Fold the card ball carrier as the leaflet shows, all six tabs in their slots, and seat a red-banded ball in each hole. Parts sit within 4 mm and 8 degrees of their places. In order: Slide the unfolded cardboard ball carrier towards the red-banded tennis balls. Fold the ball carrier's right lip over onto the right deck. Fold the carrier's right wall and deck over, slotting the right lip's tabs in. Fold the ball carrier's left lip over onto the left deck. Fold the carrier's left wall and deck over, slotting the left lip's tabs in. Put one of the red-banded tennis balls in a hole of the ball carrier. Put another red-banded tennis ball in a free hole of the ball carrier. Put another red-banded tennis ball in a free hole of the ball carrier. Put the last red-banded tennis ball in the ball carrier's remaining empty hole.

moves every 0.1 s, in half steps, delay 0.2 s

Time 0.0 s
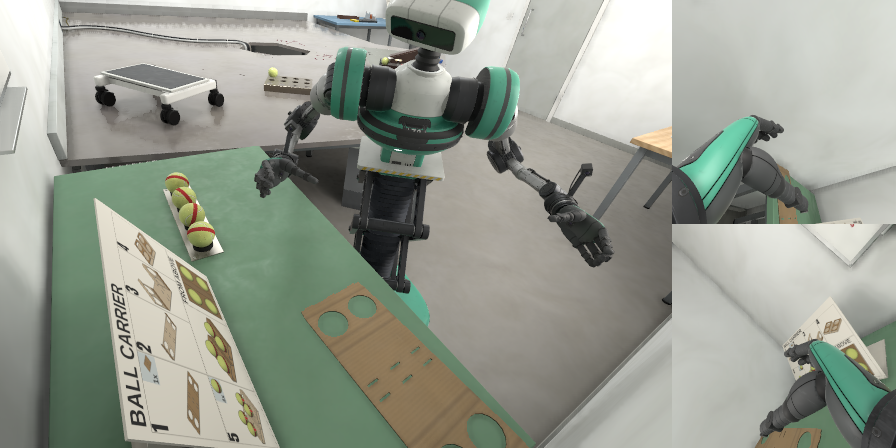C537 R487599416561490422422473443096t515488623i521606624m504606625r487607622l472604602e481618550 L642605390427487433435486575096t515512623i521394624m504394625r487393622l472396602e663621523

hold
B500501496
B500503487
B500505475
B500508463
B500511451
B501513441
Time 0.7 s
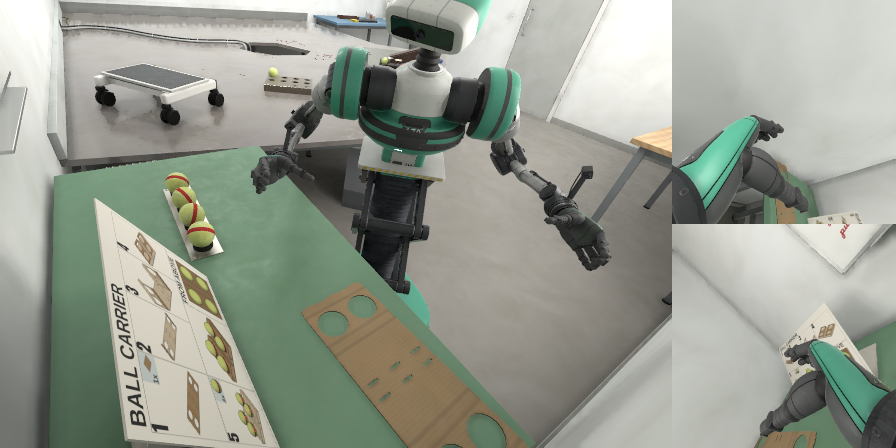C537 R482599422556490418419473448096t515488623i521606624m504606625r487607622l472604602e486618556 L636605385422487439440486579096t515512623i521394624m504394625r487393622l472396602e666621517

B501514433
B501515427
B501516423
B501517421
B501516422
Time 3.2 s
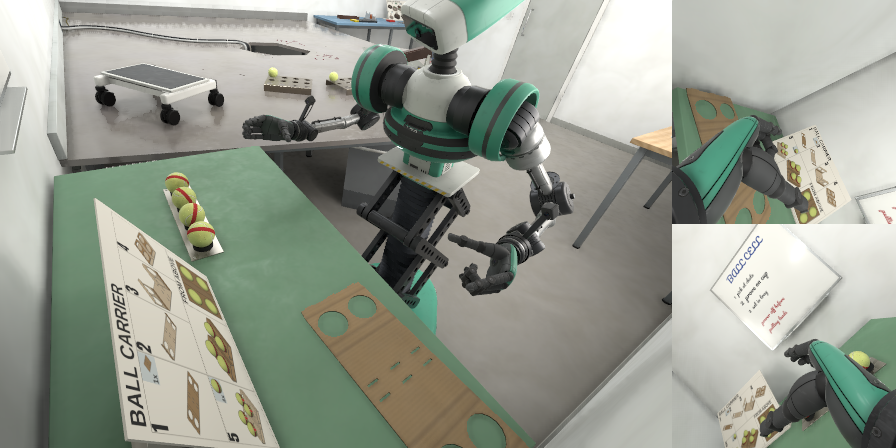C537 R464599479499490401404473504096t515488623i521606624m504606625r487607622l472604602e543618587 L569605362401487494496486599072t515512623i516396624m505454583r490459582l478459587e669621453

Lr500500498
Rm500499500 Lr500500499
Ri498500500m500485500r500492501l500499501 Ll500500499
Ri496500500m500453485r500462496l502480507
Ri495500500m501446465r502438470l505448498
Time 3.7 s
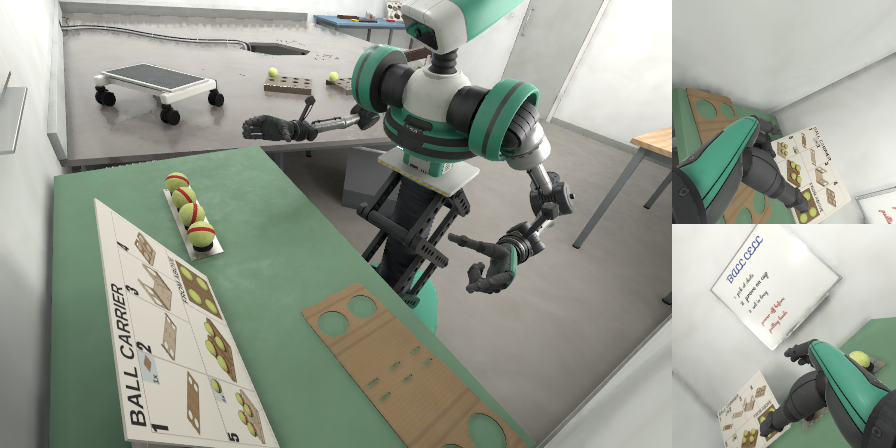C537 R464599479499490401404473504096t515488623i521606624m504605625r487606622l472604602e543618587 L569605362401487494496486599072t515512623i515394624m506456575r490460567l479461560e669621453

Rm502461454r503449450l507439471
Ri498500500m502485466r503477453l505462452
Rm501496484l502489465
Rr500500492l500501484
hold
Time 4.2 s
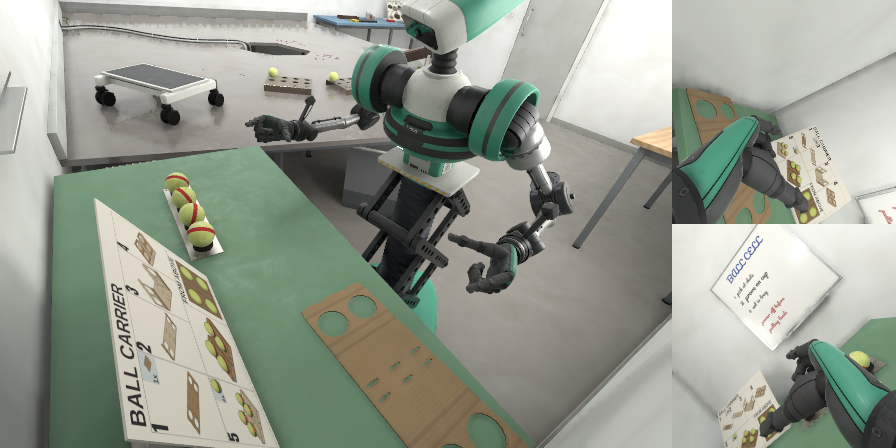C537 R464599479499490401404473504072t515488623i515605624m506544575r490540568l479538565e543618587 L569605362401487494496486599072t515512623i515394624m506456575r490460566l478461560e669621453

hold
R498504496l500500499
R491510493502502498500
R487520487504504498500
R482528479504504496500
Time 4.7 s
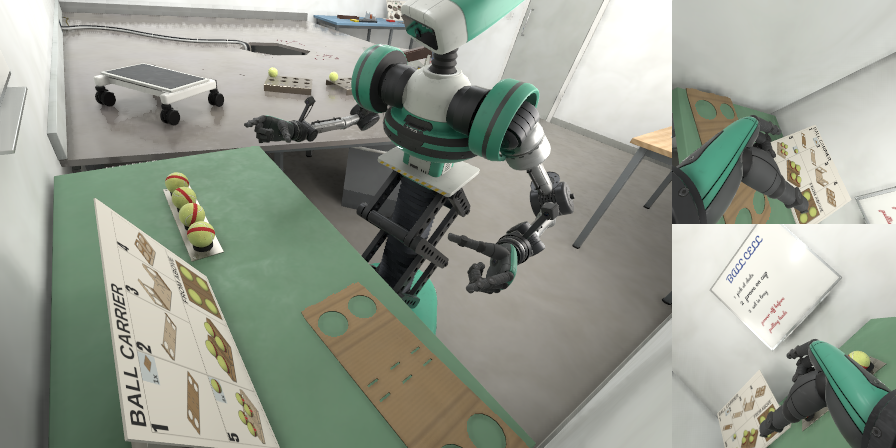C537 R463600479499490401404473504072t515488623i515606624m506544574r490540567l478539560e543619587 L569605362401487494496486599072t515512623i515394624m506456575r490460566l478461560e669621453

R480534469504504496500
R481542459506504494500
R484548445510502493500
R488550429512498493500
R497550412514492495500e471542436
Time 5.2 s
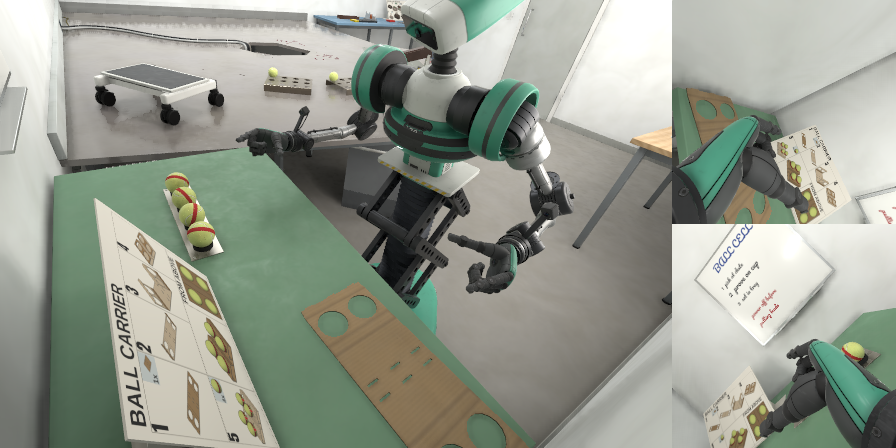C537 R458609471495494400403478506072t515488623i515606624m506544574r490540567l478539560e541626580 L569605362401487494496486599072t515512623i515394624m506456575r490460566l478461560e669621453

R510550393516486495500e468542426
R524544374518480499500e463538417
R541534358518474503500e459532409
R560524347519468509500e456526401
R580514339521460514500e454518395
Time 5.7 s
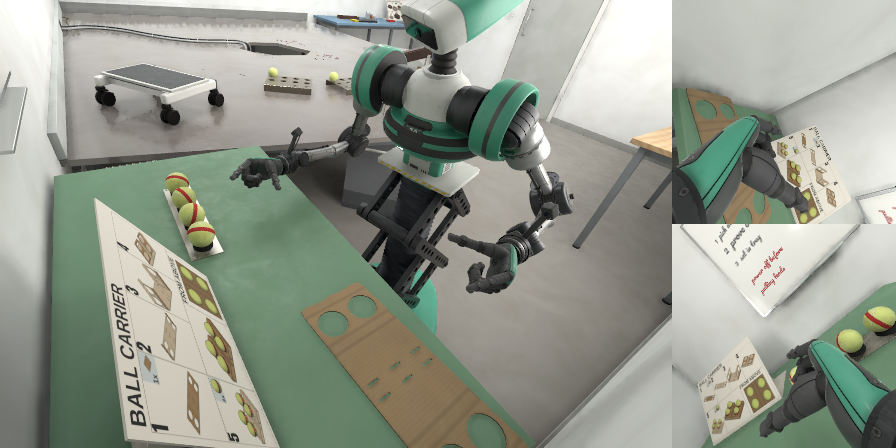C537 R461622443507507400402481492072t515488623i515606624m506544574r490540567l478539560e532637562 L569605362401487494496486599072t515512623i515394624m506456575r490460566l478461560e669621453

R600500338522454520500e450508392
R618490344520448529500e450496392
R631484355519446537500e450486392
R640478371515444543500e450476394
R644478391514442549500e452466395
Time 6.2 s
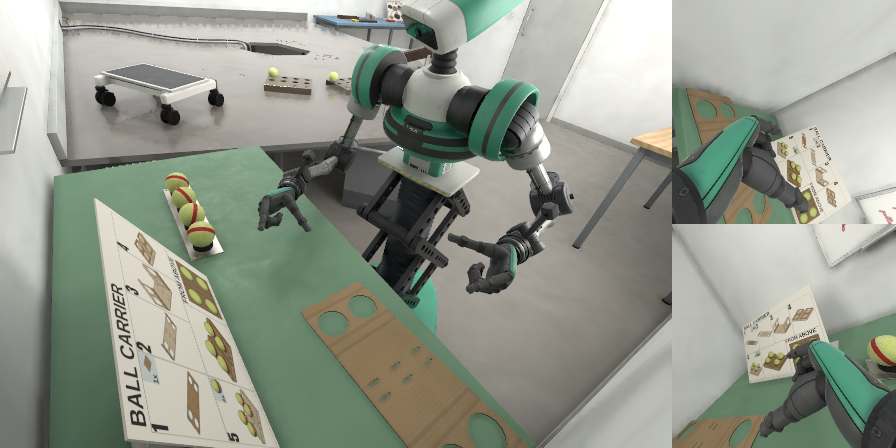C537 R491624398544531416422466447072t515488623i515606624m506544574r490540567l478539560e517639528 L569605362401487494496486599072t515512623i515394624m506456575r490460566l478461560e669621453

R642482411512442555500e454456401
R631488432510442557500e459448407
R618494449510444557500e463442415
R604500464508448558500e468440422
R584506475506452556500e473438432
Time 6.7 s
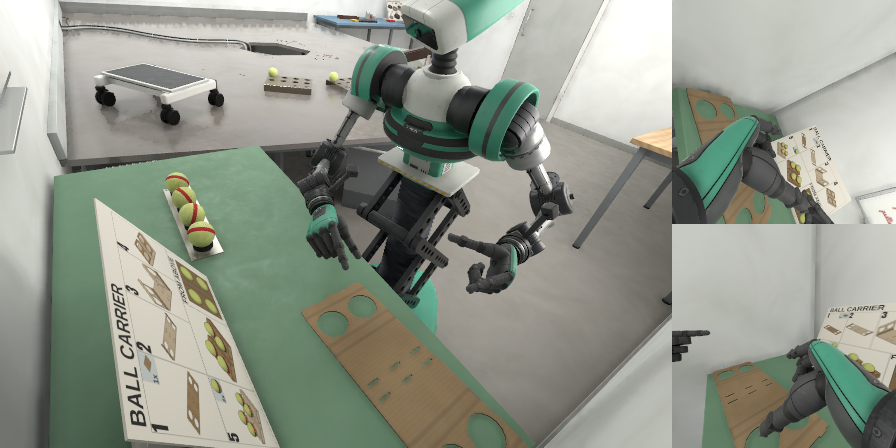C537 R524622378557562445475450417072t515488623i515606624m506544574r490540567l478539560e507631507 L569605362401487494496486599072t515512623i515394624m506456575r490460566l478461560e669621453

R567510485504456554500e479440439
R550510492504460550500e484442447
R534512497503466544500e487446457
R522510498503470538500e491452465
R512510499504476532500e494458470
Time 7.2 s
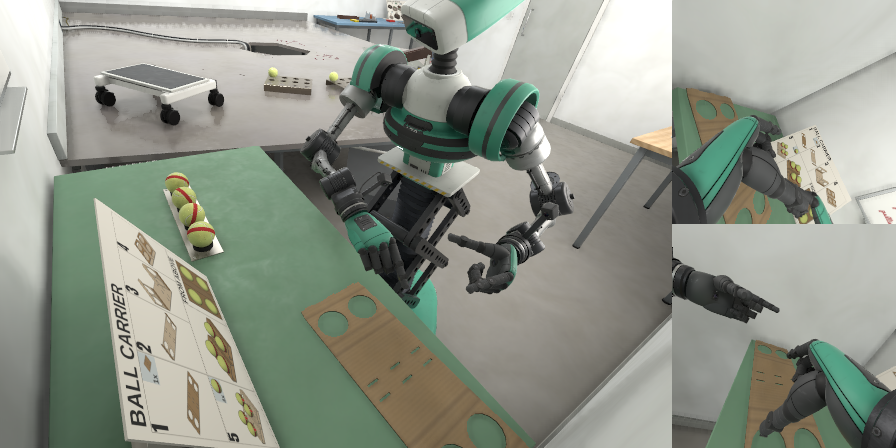C537 R542626374536588469533457416072t515488623i515606624m506544574r490540567l478539560e501615489 L569605362401487494496485599072t515512623i515394624m506456575r490460566l478461560e669621453

R506508502504482526500e494468476
R504504502501486518500e497476484
R502502502501492512500
hold
hold
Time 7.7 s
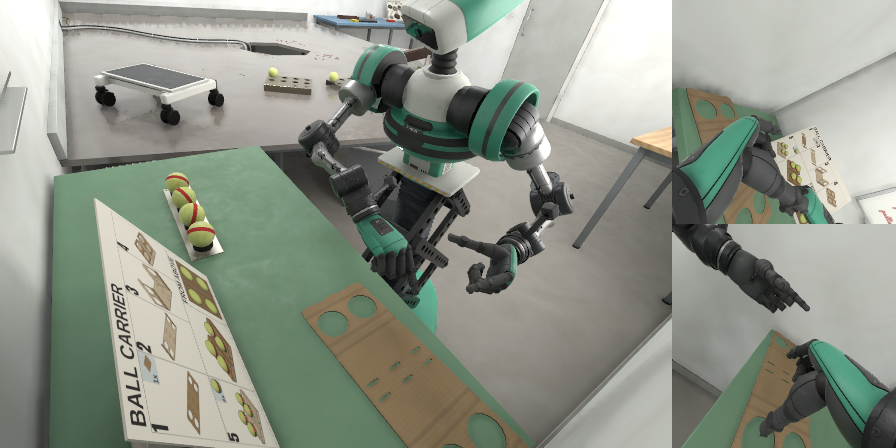C537 R544628374518596477558470424072t515488623i515606624m506544574r490540567l478539560e499604482 L569605362401487494496486599072t515512623i515394624m506456575r490460566l478461560e669621453

hold
R489528493t500504501i500497501 L495510490493508488500t500496501i500503501
R481558485t500509502i500491502e502498498 L490520481488516477500t500491502i500509502e552432422
R479572482t500512501i500489501e498490494 L488526473486518473500t500488501i500511501e527454430
R477570482t500512500i500488499e501488490 L488520473484518473500t500488499i500512498e498492454
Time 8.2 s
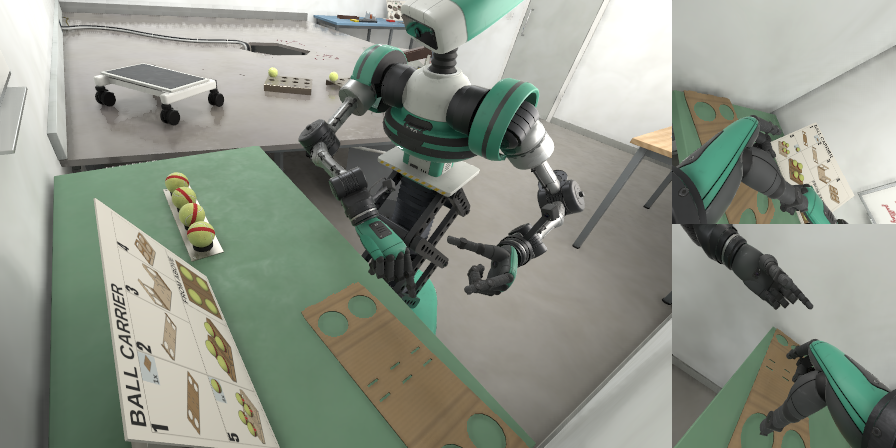C537 R543632373518596477558471424068t515490624i515604624m506544574r490540567l478539560e500605482 L568607361400492498499489599068t515510624i515397624m506456575r490460566l478461560e672618450

R477568484t500510495i500489492e509492487 L488516477484518473500t500490495i500511492
R477562486t500510489i500487485e513494485 L488512477484518471500t500490489i500512485
R485540491t501511484i501489485e509498491 L488512477484518471500t501489484i501511485
Rt501509487i500497493 L488512477484518473500t501490487i501510491
Rt500504493i500497497 L488510477484518473500t501489493i501509497
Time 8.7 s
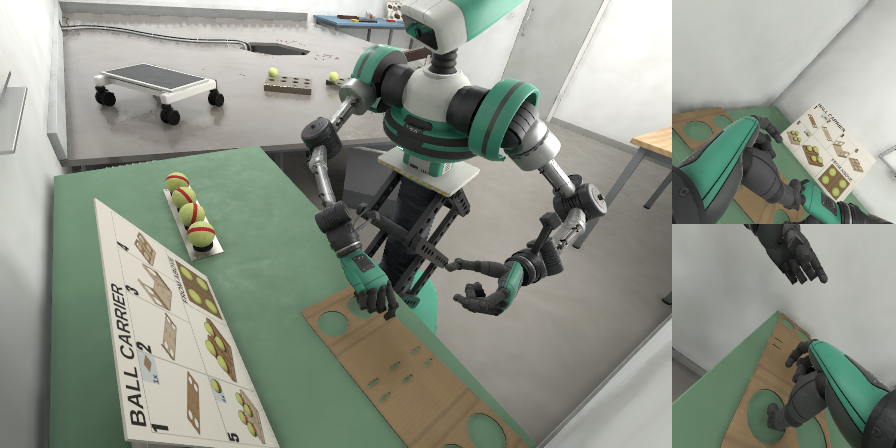C537 R537650369518596477558471424037t516510617i516580614m506544574r490540567l478539560e501602479 L565613355403518514515501599037t516490617i516419613m506456575r490460566l478461560e673612435

Rt499501500i500499500r500500499 L488510477484518471500t499496498i500502499r500500499
Rt500509498i502490496m500500498r500500498l501500498 L486510477484518471500t500489496i501510496m500500497r500500497l501499498
Rt500502499i500499499m500499500r500501500l501500500 L486512477484516473500t500498499i500502500m500501500r499500500l501500500
Rt501507497i501494498m500500499r500500499l500500499 L486512477484516473500t501499500r500500501
Rt500497500i499504501m500500501r500500501l500500501 L486514477484518473500m500500501l500500501
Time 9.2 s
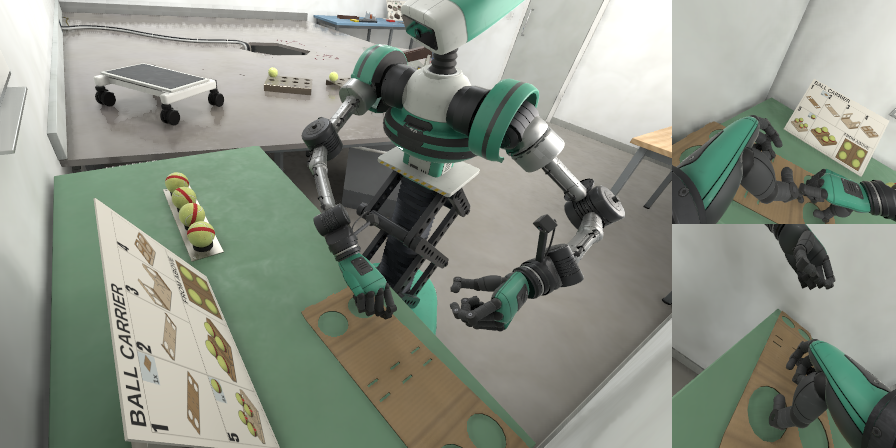C537 R537651368518596477558471424022t516521607i517572607m506544573r490540565l479539559e501602479 L562617349414544526533510594016t516475605i517432606m506456573r490460565l479461559e671606421

L484516479484518471500
L484520479484518471500
Ri500501500 L484524479484518473500e480444449
L486528479486518473500e476444452
L486534477484516473500
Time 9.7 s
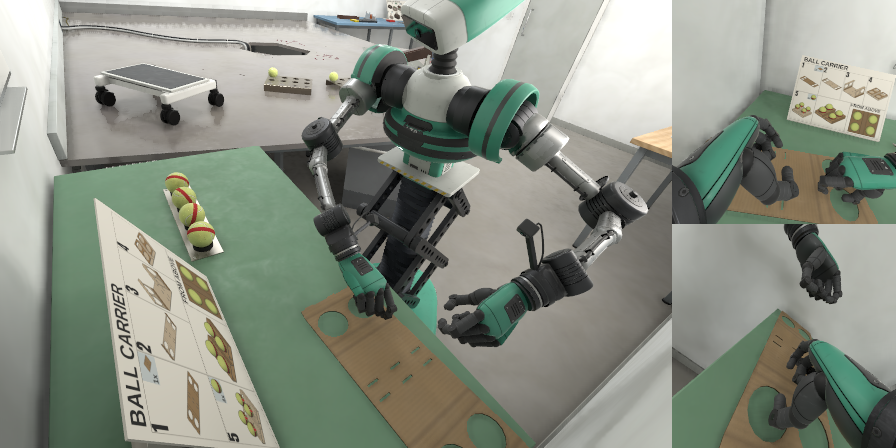C537 R537651368518596477558471424026t516519607i516575608m506543574r490540566l479539560e501602479 L559622343433568531551512585018t517476606i517430608m506456574r490460566l479461560e667596407

L488538477484516473500
L488544477484516473500
L486550477484516473500
L484558479482518471500
L483564481482518471500
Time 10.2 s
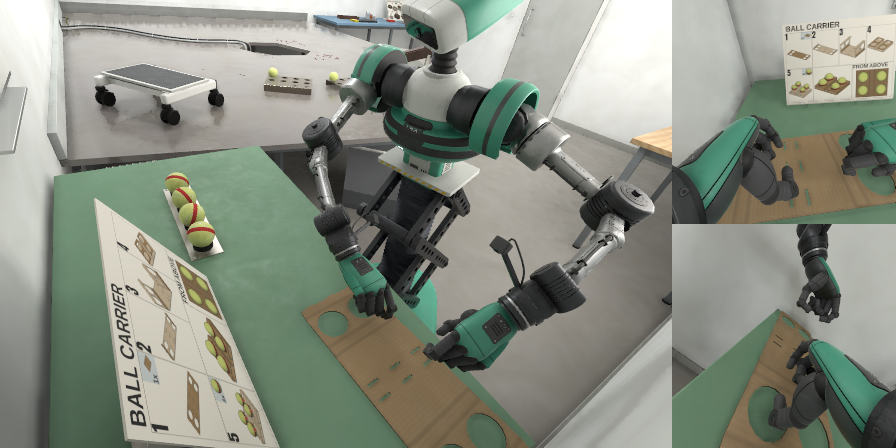C537 R537651368518596477558471424026t516519607i516575608m506544574r490540566l479539560e502602479 L556635337459587529568508573018t517476606i517430608m506456574r490460566l479461560e655593396

L483574481484518473500
L483576481486516475500
L489548489489510483500
L496516496
hold
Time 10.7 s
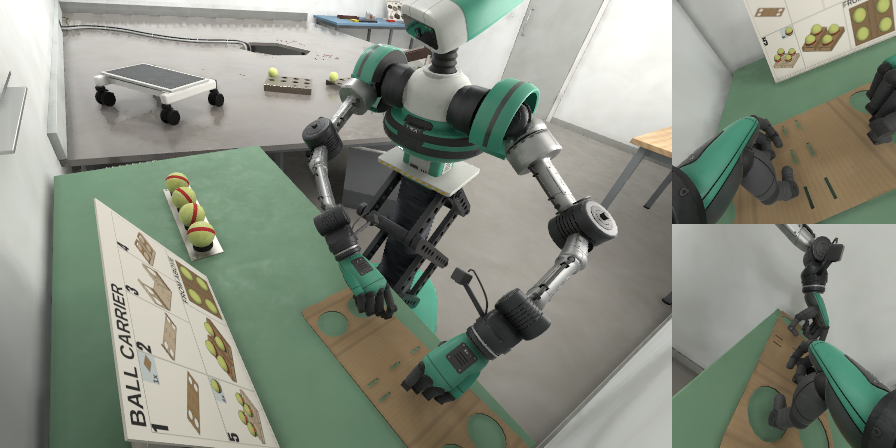C537 R537651368518596477558471424026t516519607i516575608m506544574r490540566l479539560e502602479 L552653332484596522579499561018t517476606i517430608m506456574r490460566l479461560e642602393

hold
hold
hold
R498500500
hold
L500498500
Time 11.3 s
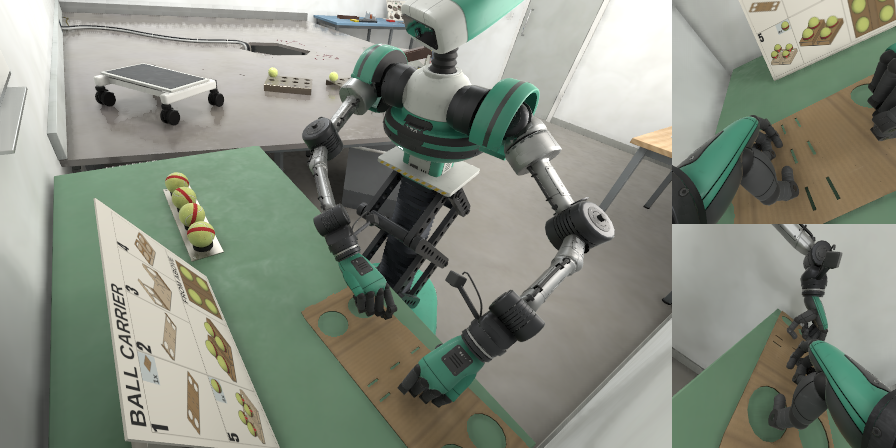C537 R537651368518596477558471424026t516519607i516575608m506544574r490540566l479539560e502602479 L552653332485597520579500561018t517476606i517430608m506456574r490460566l479461560e642602393

R500498500
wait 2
R502502500
R504506498500498500500
R504508498e504498494
R504508498e500494496
R500508500e498494498
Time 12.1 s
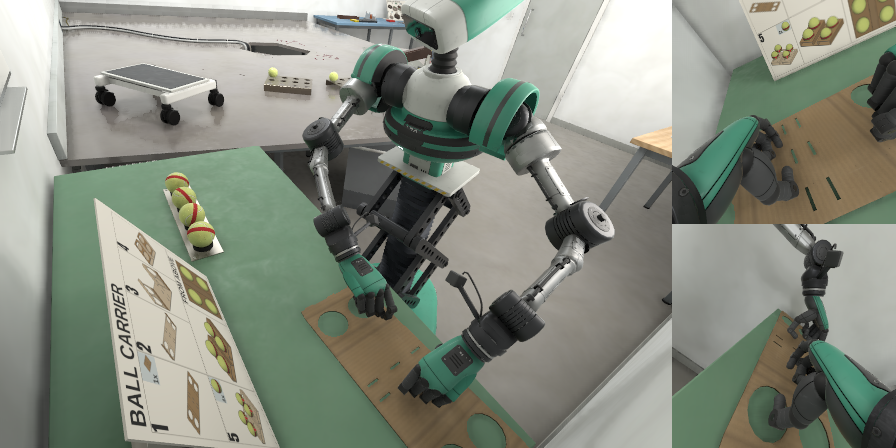C537 R537652368518596477558471424026t516519607i516575608m506544574r490540566l479539560e503602478 L552653332484597520579500561018t517476606i517430608m506456574r490460566l479461560e642602393

R500508500e500496498
R500510500e500496498
R502508500e500498498
R500508500e500496498
R500508500e502496498
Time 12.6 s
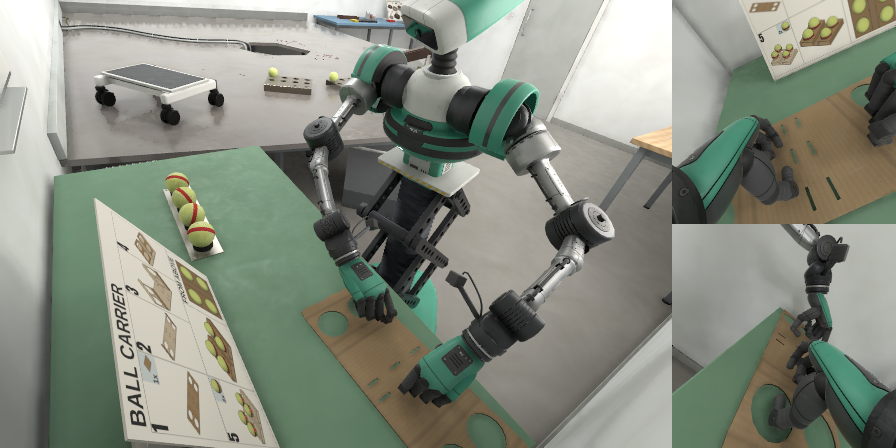C537 R538655368518596477559471424026t516519607i516575608m506544574r490540566l479539560e502601477 L552653332484597520579500561018t517476606i517430608m506456574r490460566l479461560e642602393

R500500500
hold
hold
R500500502
hold
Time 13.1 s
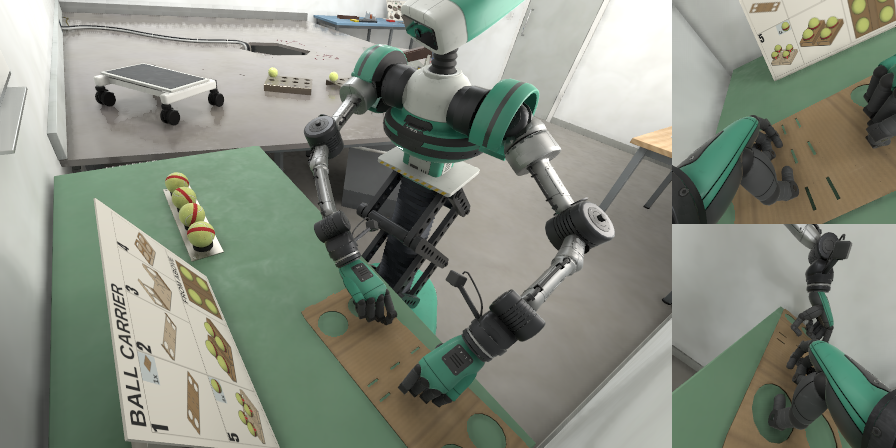C537 R538655368518596477559471424026t516518607i516575608m506544574r490540566l479539560e502600477 L552653332484597520579500561018t517476606i517430608m506456574r490460566l479461560e642602393

hold
R492500505
R481502515
R457502539
R434500559 L498498504
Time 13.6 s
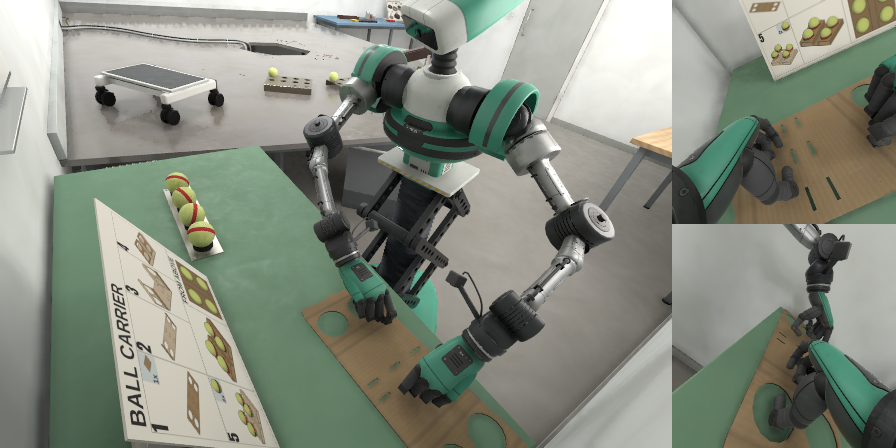C537 R537655368518596477559471424026t516519607i516575608m506544574r490540566l479539560e502600477 L552653332484597520579500561018t517476606i517430608m506456574r490460566l479461560e642602393

R436500559e438504559 L488498521
R452500548e455500546 L477500536500498500500
R461502541e467502541 L473500544
R461502541t500498499e471504542 L473498544
R459500545e469502546 L473500544500498500500
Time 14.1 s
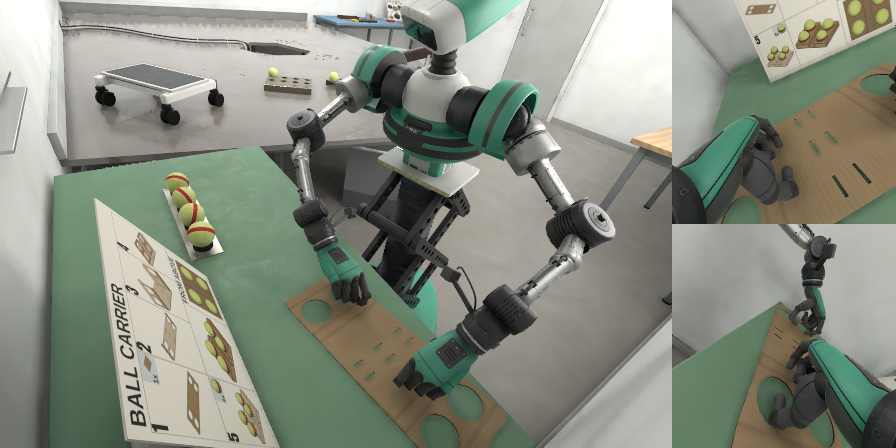C537 R524655380518596477559471424025t516519607i516575608m506544574r490540566l479539560e489601489 L550653336484597520579500561018t517476606i517430608m506456574r490460566l479461560e643602393

R456500550t500498500e470502550 L471500544
R454500552e470502554 L471500546
R454500554t501499500e472502556 L471500546500498500500
R454500558e474500558 L473500546
R454500560e479500560 L473498544
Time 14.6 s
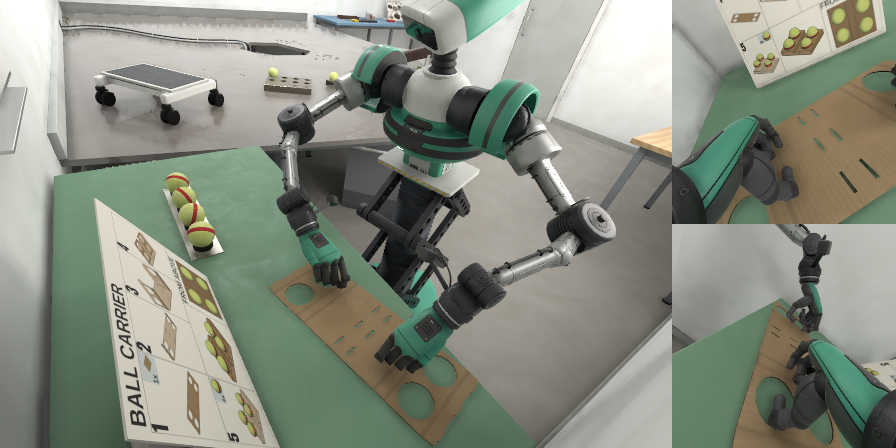C537 R512655394518596477558471424026t516518606i516575608m506544574r490540566l479539560e479602505 L542653349484597520578500563018t517476606i517430608m506456574r490460566l479461560e643604394

R454500560e481498560 L471498544500498500500
R457502562e483498560 L471500546
R457502562500500500500e485496561 L473500544
R459500563 L473498544
R461500563 L471498544502498500500
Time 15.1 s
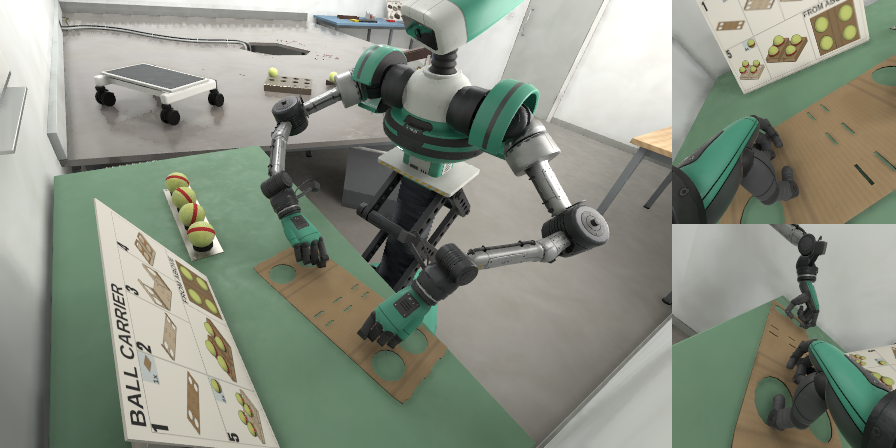C537 R500655410518596477558471424026t517518606i516575608m506544574r490540566l479539560e474601521 L535653360484597519577500564018t517476606i517430608m506456574r490460566l479461560e642606395

R463500563 L471500544
R463500561t499500500 L471500546500498500500
R466500559 L473498546
R470500556 L473500544500498500500
R472500554e497486544 L471500544
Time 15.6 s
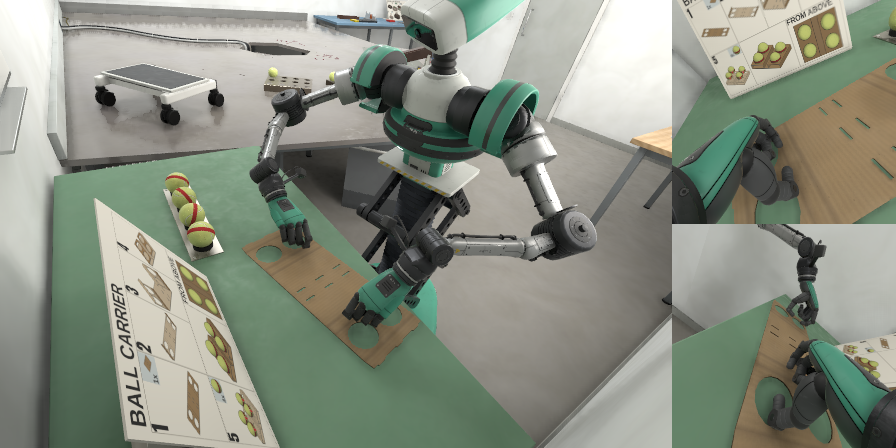C537 R491655424517596477558471424026t517518606i516575608m506544574r490540566l479539560e472600534 L528653371484597519576500565018t517476606i517430608m506456574r490460566l479461560e638610396

R474502552e499484542 L473500544500498500500
R476500548 L473500544
R479500544 L473498544500498500500
R483500539 L473500544500498500500
R485500535t501500500 L471500544
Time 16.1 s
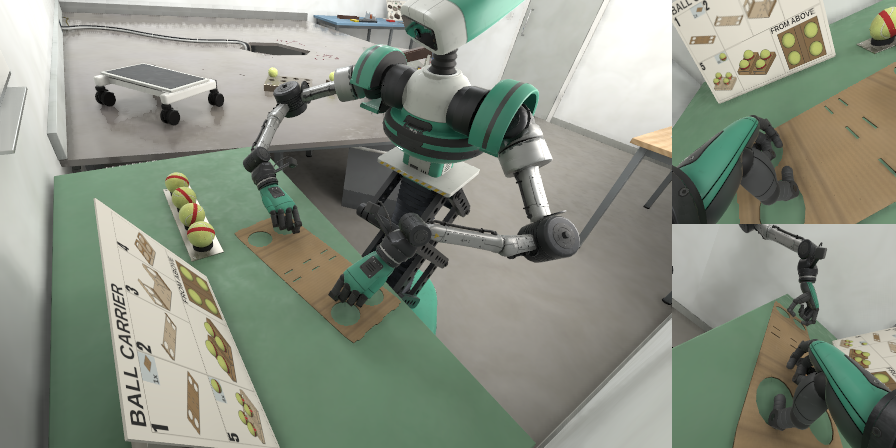C537 R483655439517596477558471424026t516518606i516575608m506544574r490540566l479539560e472597546 L521653383483597519575500566018t517476606i517430608m506456574r490460566l479461560e632615398

R486500531 L471500544500498500500
R490500525t502500500 L471498546
R491500519 L473498544500498500500
R495500512 L473500544
R497496508t500499500 L473500544500498500500
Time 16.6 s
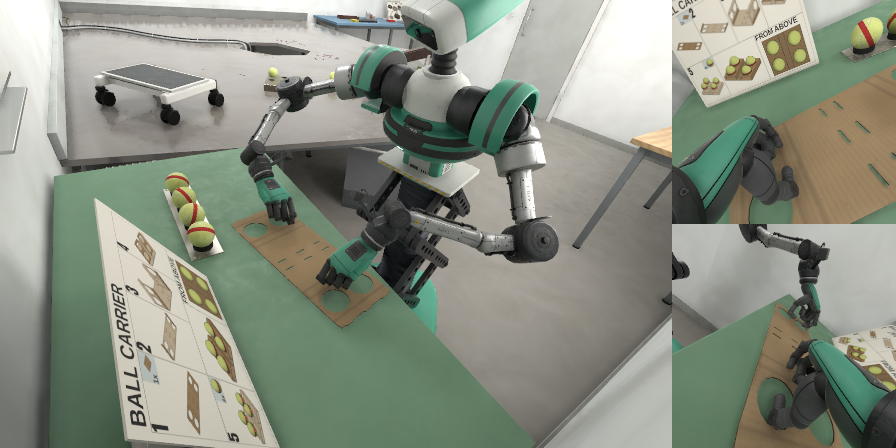C537 R479655448518596477558471424026t518519606i516575608m506544574r490540566l479539560e473595554 L512653396483597519574500568018t517476606i517430608m506456574r490460566l479461560e623621402

R494480504502498502500 L471500544
R488462501504496504500t499499500 L471500544500498500500e467510511
R471464508508494505500t498500500 L473500544
R451480520509494507500 L475498542
R442496525511492509500 L484500527
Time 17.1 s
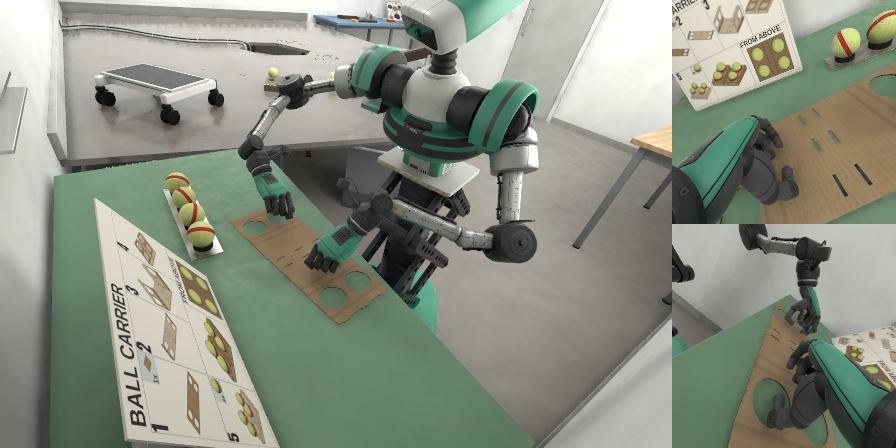C537 R477650450516596479560474425026t518518606i516575608m506544574r490540566l479539560e473592554 L505653408483597518573500569018t517476606i517430608m506456574r490460566l479461560e614625405

R440504525511492511500e491490485
R445516520513492511500e492494479
R451524518513492509500e494500476
R471518510
R488508505502498502500 L500500500500498500500
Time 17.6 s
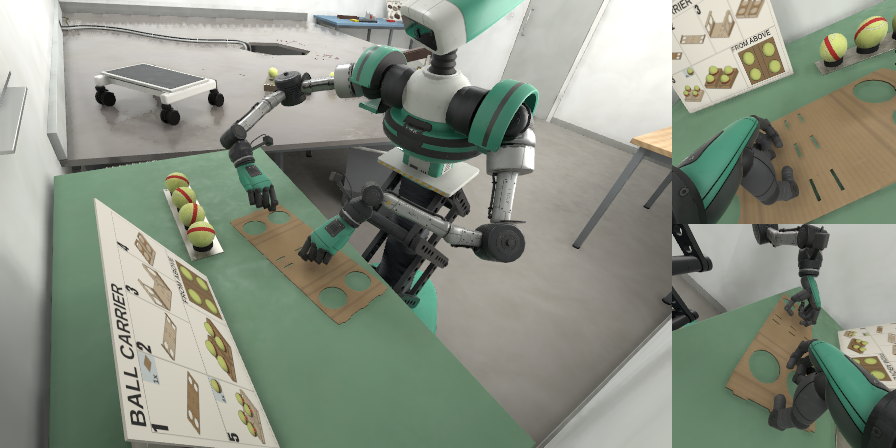C537 R462651456509599490567487427026t516518606i516575608m506544574r490540566l479539560e471590550 L502653412483597519572500569018t517476606i517430608m506456574r490460566l479461560e611626406

hold
hold
R502498500
hold
L502500502
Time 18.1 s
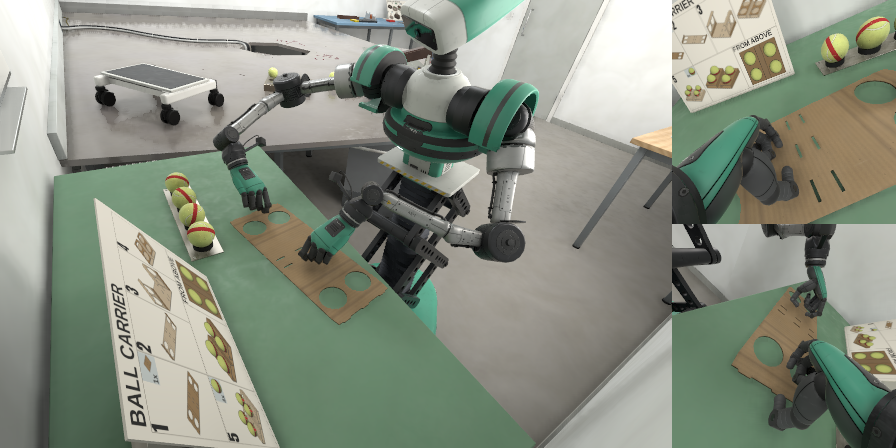C537 R459653457508599492569489428026t516518606i516575608m506544574r490540566l479539560e471591549 L502653412482597518572500570018t517476606i517430608m506456574r490460566l479461560e611626406

hold
L502500500
hold
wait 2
L496506502
L490518505
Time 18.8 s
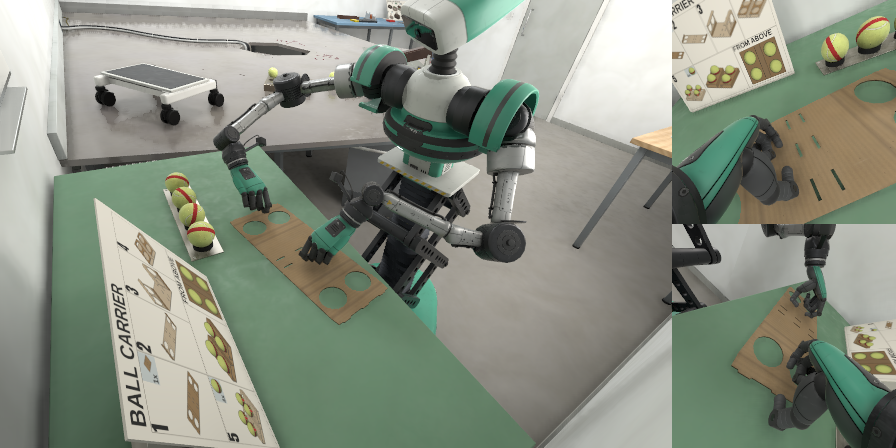C537 R459653457508599492569489428026t516518606i516575608m506544574r490540566l479539560e471591549 L503653412482597518572500570018t517476606i517430608m506456574r490460566l479461560e612626407

L490526505
L496528502
L500528500
L502530500
L500534500
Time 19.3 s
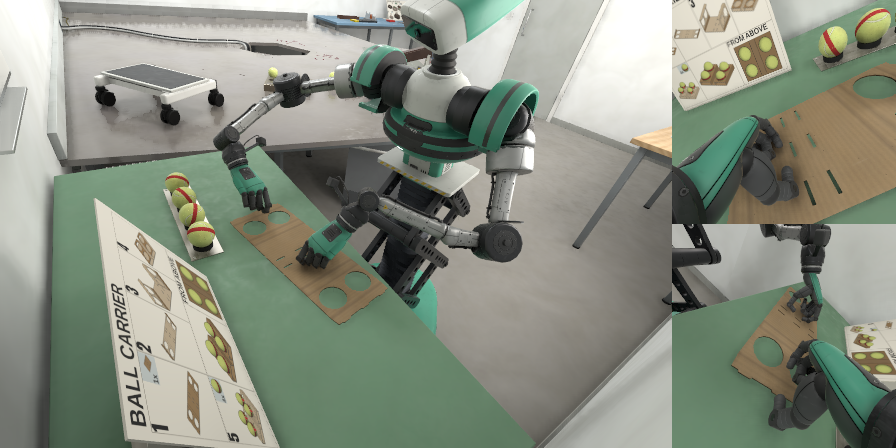C537 R459653457507599492569489428026t516518606i516575608m506544574r490540566l479539560e471590549 L501657413482597518572500569018t517476605i517430607m506456574r490460566l479461560e611627408

L500536500t499500502
L500536498t499499502i500502501r500500499l500500499
Lt500495501i501506499m500500497r500500497l500500497
L500536500t500491500i502510498
Li501509498m500500497r500500497l501500497
L500534498t499494502i500504500m500500497r500500497
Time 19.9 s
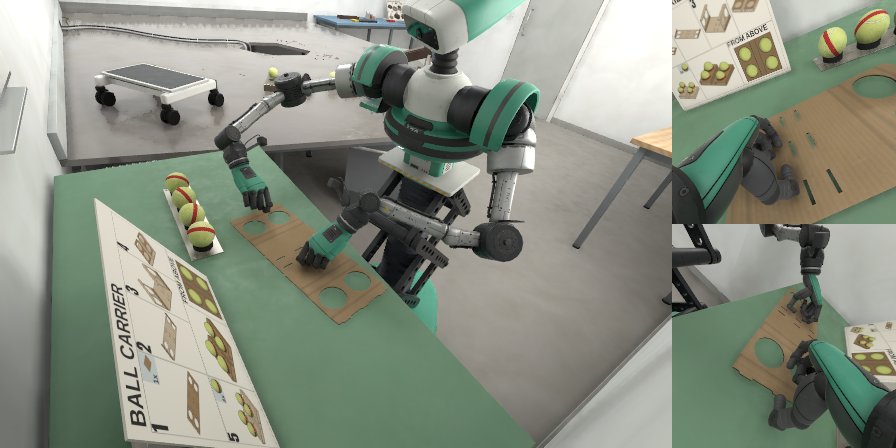C537 R460653457507599492569489428026t516518606i516575608m506544574r490540566l479539560e471591549 L501658413481597518572501569015t518474603i518432605m506456572r490460564l479461558e611628408

Lt499497503i499498502m500500497l501499498
Lt499500504i499496503m500500497r500500497l500500498
R494504496 Lt499503505i499495504m500500497l500500498
R490506499 L500530496t499505505i499494504r499499498l500499498
R488508499 Lr499498500l500499500
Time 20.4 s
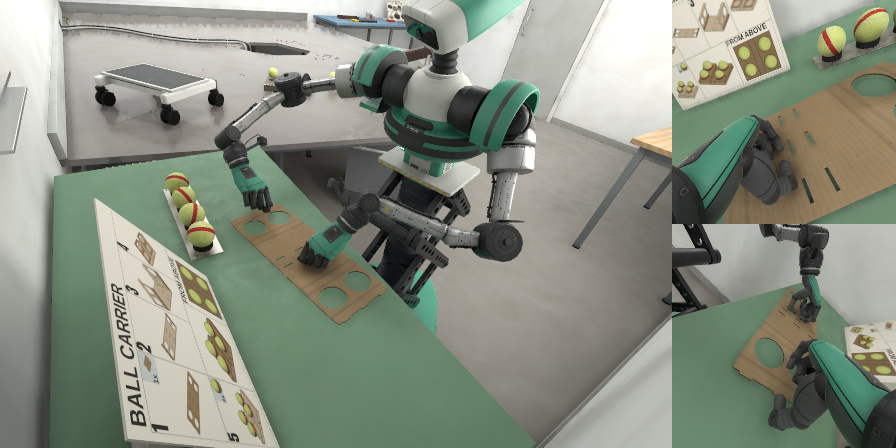C537 R459653458507599492569489428026t516518606i516575608m506544574r490540566l479539560e471591549 L501658413481597518572501569007t519469601i519438603m507456567r491460560l479460554e611628409

R490510499 Lt498505505i498493504m500500502r500499502l500500501
R494510496 Lm500500503l500501502
R498510496 Lm500500504r500500503l500501502
R498512496 Ll500501502
R498512498 Lt499505504m500500502r500501502l501500502
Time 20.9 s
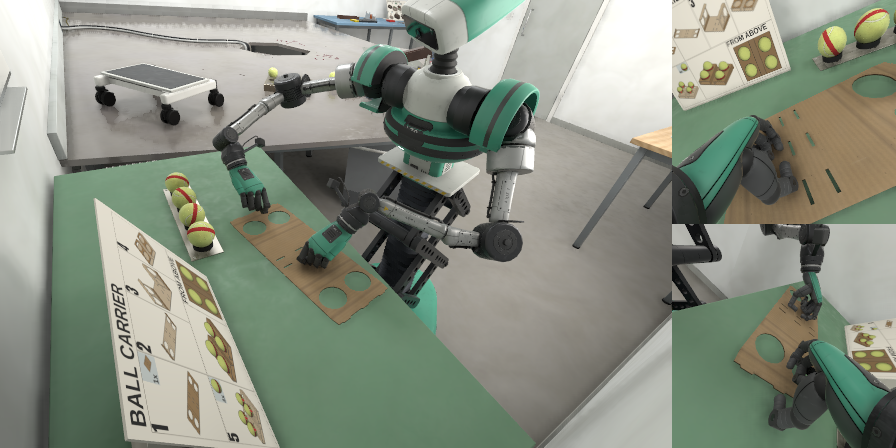C537 R458654458507599492569489428026t516518606i516575608m506544574r490540566l479539560e471591548 L501658413481597518572501569009t518471602i518437604m507456568r490459561l478460555e611628409

R498510498 Lm500500502r500501502
R496510498
R496510496 Ll500500501
R498510496 Lm500500501
R498510496t501500500 Li499494504
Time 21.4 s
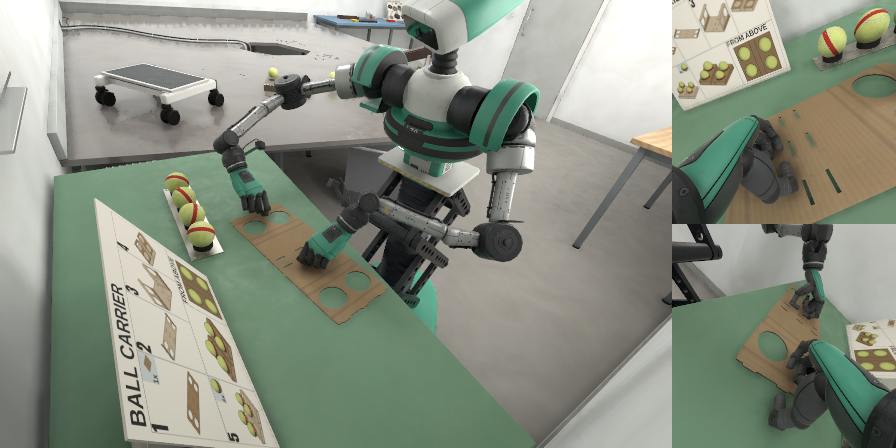C537 R458657458507599492569489428026t516518606i516575608m506544574r490540566l479539560e471592548 L501658413481597518572501569010t518471602i518437604m507456572r490460564l479460557e611628409

R498502498
hold
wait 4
R498502496
R502502494 Lr500500501
R503502490
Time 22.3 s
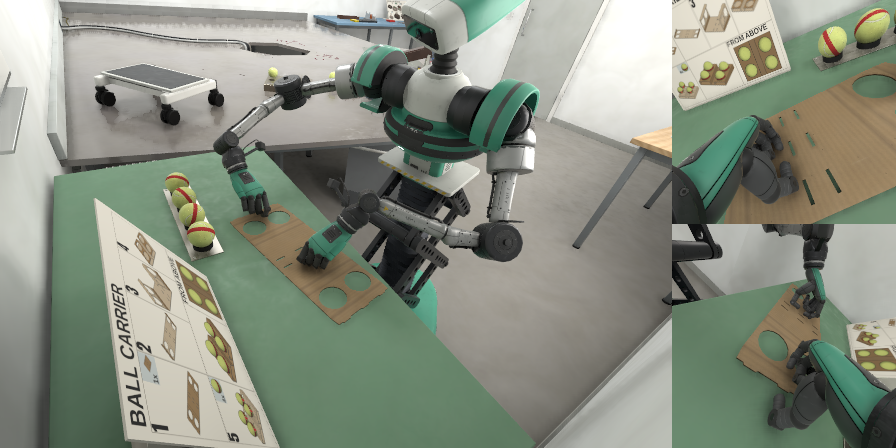C537 R458657458507599492569489428026t517518606i516575608m506544574r490540566l479539560e471592548 L501658413481597518572501569010t519471602i518437604m507457572r490460564l479460558e611628409

R505504490t499500500
R503502490t500500501
R505502490
R505502488
R505504490t499500500
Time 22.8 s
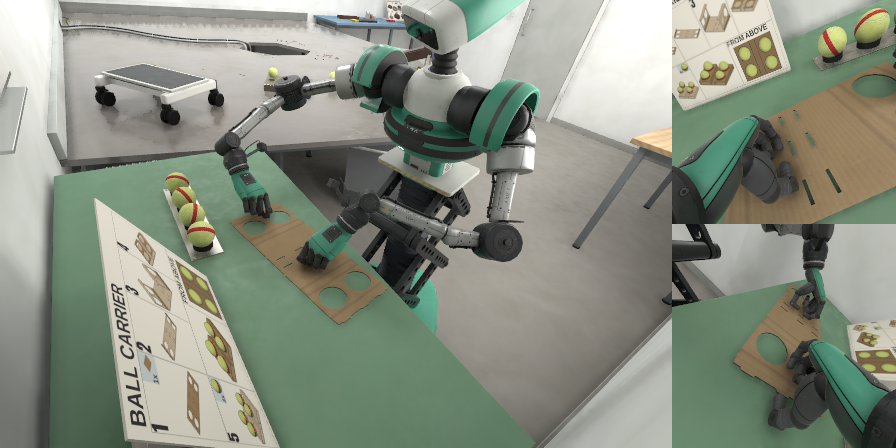C537 R460657456507599492569489428026t517518607i516575608m506544574r490540566l479539560e471593547 L501658413481597518572501569010t519471602i518437604m507457572r490460565l479460558e611628409

R505504490
R496502498t499501499
R496504498t499502499
hold
hold
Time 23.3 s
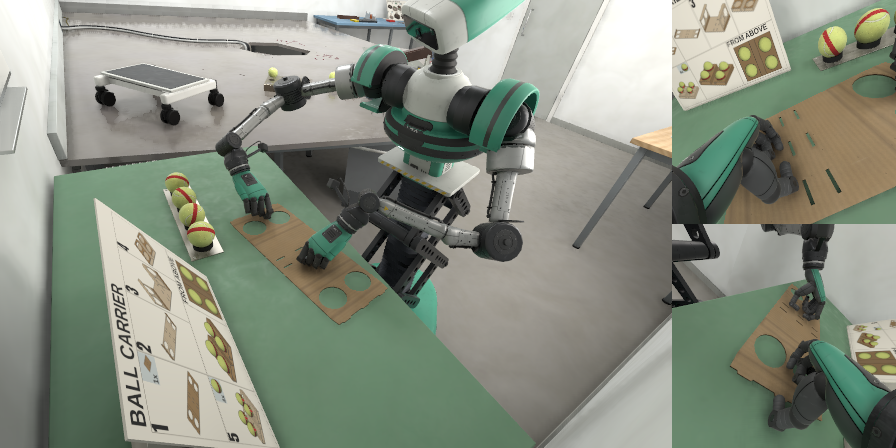C537 R460657455507599492569489428026t516518606i516575608m506544574r490540566l479539560e471593547 L501658413481597518572501569010t519471602i518437604m507457572r490460565l479460558e611628409

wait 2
R502498494
R503490492
R503482492
R503476492
R505470490t500503499
R507466487
